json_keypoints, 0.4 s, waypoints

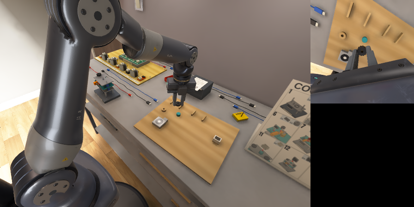R 547 -101 97, 0 0 -100, 62 -79 0, 23. Base. Camera 99 -297 522, 60 44 -67, 59 -81 0
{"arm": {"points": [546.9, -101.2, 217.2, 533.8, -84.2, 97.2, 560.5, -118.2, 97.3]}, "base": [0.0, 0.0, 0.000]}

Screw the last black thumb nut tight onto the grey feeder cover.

{"arm": {"points": [513.9, 39.1, 245.5, 500.8, 51.3, 125.6, 526.5, 28.8, 125.4]}, "base": [0.0, -0.1, 0.000]}
